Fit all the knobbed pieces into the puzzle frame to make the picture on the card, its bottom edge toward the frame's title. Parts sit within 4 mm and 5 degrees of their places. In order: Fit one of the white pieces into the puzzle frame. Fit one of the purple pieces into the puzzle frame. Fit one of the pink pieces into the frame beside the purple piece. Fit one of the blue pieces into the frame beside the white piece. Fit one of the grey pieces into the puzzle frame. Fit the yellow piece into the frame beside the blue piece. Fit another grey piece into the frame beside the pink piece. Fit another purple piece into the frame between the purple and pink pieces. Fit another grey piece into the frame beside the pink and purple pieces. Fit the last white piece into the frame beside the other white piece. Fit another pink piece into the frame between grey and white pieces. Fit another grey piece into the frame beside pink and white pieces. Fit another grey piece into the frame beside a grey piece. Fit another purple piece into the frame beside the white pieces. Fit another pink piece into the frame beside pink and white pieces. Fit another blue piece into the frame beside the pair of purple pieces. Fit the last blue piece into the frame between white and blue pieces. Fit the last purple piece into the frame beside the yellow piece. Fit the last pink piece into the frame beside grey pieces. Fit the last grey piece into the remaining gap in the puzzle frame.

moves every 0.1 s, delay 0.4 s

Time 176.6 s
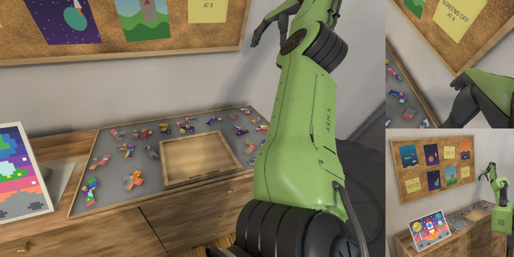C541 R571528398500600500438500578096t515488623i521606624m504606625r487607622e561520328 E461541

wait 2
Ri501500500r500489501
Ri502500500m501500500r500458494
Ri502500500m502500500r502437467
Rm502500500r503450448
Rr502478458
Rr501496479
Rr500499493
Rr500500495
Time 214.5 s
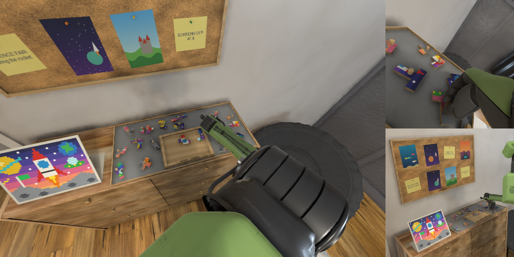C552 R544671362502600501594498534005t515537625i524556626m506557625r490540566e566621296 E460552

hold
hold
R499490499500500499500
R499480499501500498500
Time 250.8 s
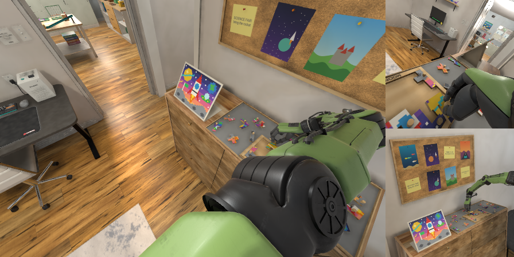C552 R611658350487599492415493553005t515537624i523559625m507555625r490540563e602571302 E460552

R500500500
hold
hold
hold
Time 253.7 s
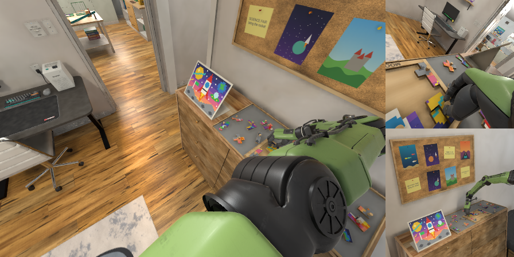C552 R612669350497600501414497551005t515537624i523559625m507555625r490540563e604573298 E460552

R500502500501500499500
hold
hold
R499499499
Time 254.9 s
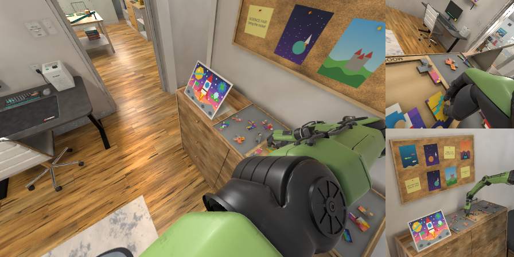C552 R612670350500600504413498549007t514536625i524560625m506555625r490540563e604574297 E460552

Rt500499500
R500499499
R500497499499500501500t501498500
R501487500496500504500m500502500
R500478504494501506500t500497500i500503500m500505500r500500502
R494483515493508505500t500498500
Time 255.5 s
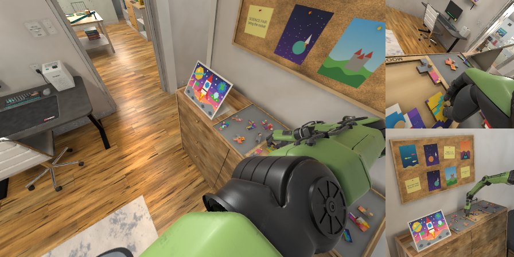C552 R612670350500600504413498549010t514534624i524560625m506558625r490540563e604574297 E460552

R487494527494516501500
R482500536494521499500
R480499538494523499500r500501501
R482498532495521499500
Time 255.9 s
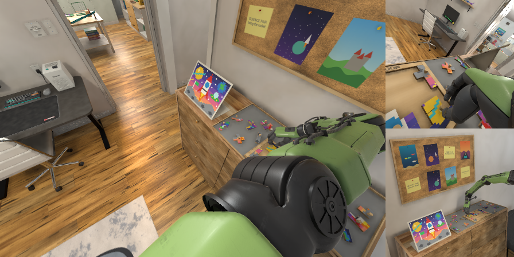C552 R612664351494600498414496550015t515531624i524561625m507561625r490540564e603572299 E460552

R487499523497516500500
R493500512499509500500
hold
hold
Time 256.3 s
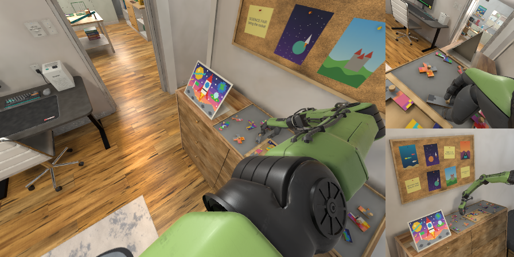C552 R604663365493599491433502574017t515531624i524563625m507563625r490540566e601569305 E460552

hold
R500507499503500498500
R499514498505499496500
R499515498506499495500
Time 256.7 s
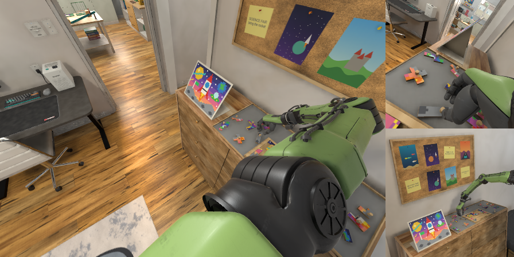C552 R602663369493599490442504582018t515531624i524563625m507563625r490541566e600567307 E460552

R499513499506500496500
R499510499505500497500t500503500i500499500m500499500r500500499
R500507499503500498500i500497500m500497500r500499500
R500504500502500499500t500505500i500495500m500495500
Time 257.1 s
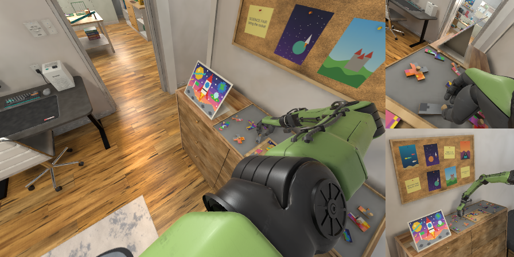C552 R602667369496600495442502581018t515531624i524563625m507563625r490541566e600569306 E460552

Rt500505500i500495500m500495500
Ri500495500m500495500
Rt500504500i500495500m500495500
Rt500499500i500500499m500495500
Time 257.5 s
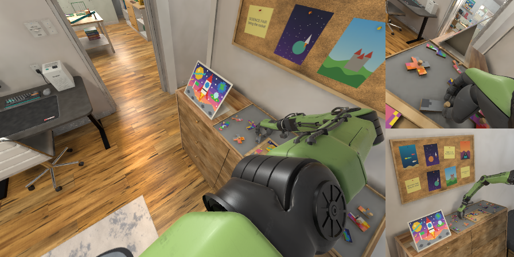C552 R602671369500600501442500582013t515533624i524561625m507561625r490540566e601572303 E460552

Rt500502499i500498499m500499499
R500499499499500500500t500505498i499498499r500501498
R500490500496500503500
R500480501492500506500t500504499r500501498
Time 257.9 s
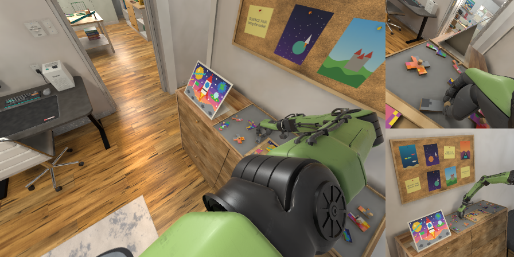C552 R602671369500600501442499581005t515536625i524557626m507556626r490540566e601572303 E460552

R501474502490500507500i500497499r500500498
R500474501490500507500
R500482501494500505500
R500492500
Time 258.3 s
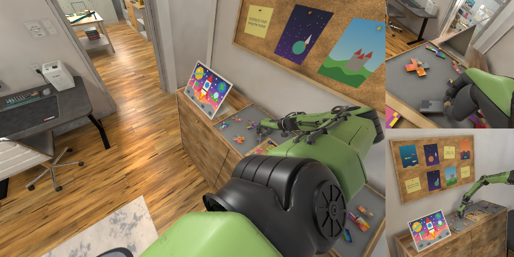C552 R602669369497600497442501581005t515537624i524557626m507556625r490541564e601571304 E460552

R500498499499500501500
hold
hold
hold
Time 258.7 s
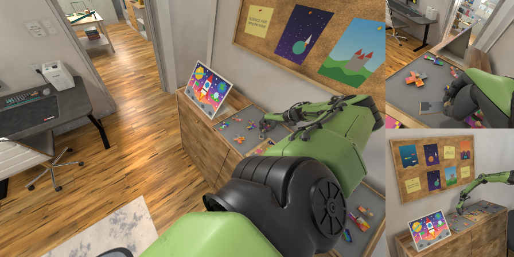C552 R602660369489598486442505581005t514537624i524557625m507556625r490540563e599566308 E460552

B500500497
B501500489
Rt502503500 B503500476
R501500499 B504500463
B505500452
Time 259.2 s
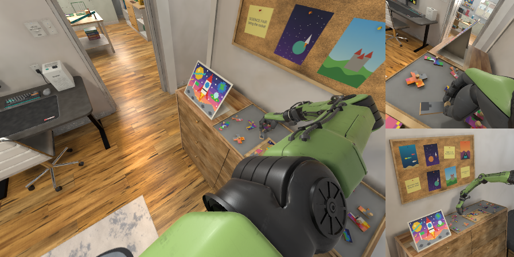C552 R602660369489598486442505581005t514537624i524557625m507556625r490540563e599566309 E460552

R502500499 B505500442
B506500434
R501500499 B507499428
B508499424
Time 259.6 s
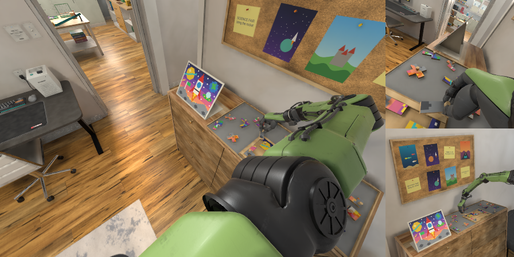C552 R602660369489598485442505581005t515536625i524557625m507556625r490540563e598566310 E460552

R500500500 B508499422
R500500500500500500500 B508499423
B507499425
B507500428
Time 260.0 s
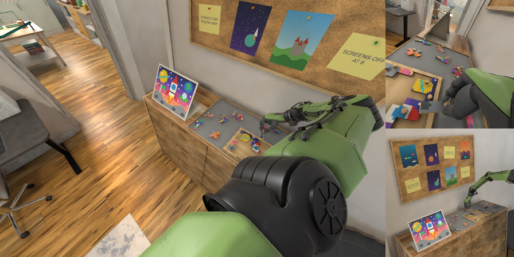C552 R602660369489598486442505581005t515537625i524557625m507556625r490540563e596566311 E460552

B506500436
B506500444
R498499501 B505500454
B503500465
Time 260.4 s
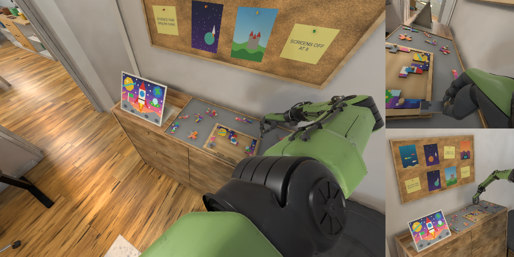C552 R603660369489598486442505581005t515537625i524557625m507556625r490540563e597566310 E460552

R498500501 B502500478
B501500490
R498500500
hold
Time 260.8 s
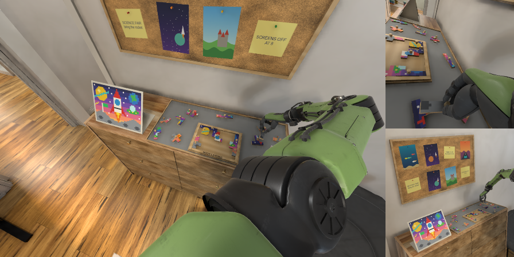C552 R602660369489598486442505581005t515537625i524557625m507556625r490540563e598566310 E460552

hold
hold
hold
R488501508501503501500
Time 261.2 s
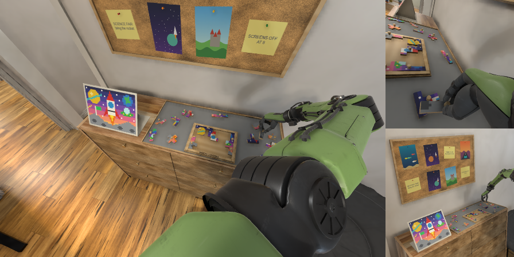C552 R602660369489598486442505581005t515537625i524557625m507556625r490540563e599566309 E460552

R473503517503507503500
R460503525504511505500t501504498
R452502529506514507500
R448501529507515509500
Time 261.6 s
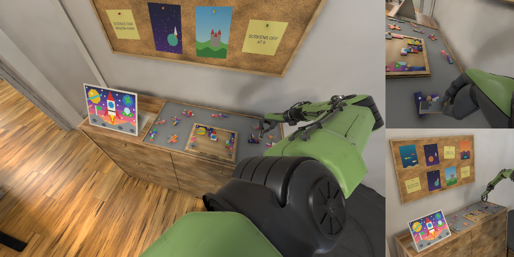C552 R601660369489598486442505581005t515536625i524557625m507556625r490540563e599566309 E460552

R447500525509516511500
R446500523510517512500
R445501520510518512500
R442502516509520509500
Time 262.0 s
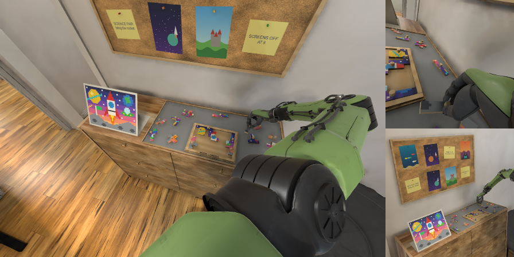C552 R583661381479598495457495590005t515537624i524557625m507556625r490540563e598567310 E460552

R442502510507521506500
R448501499503520502500
R458500487499519499500
R470499473496519496500
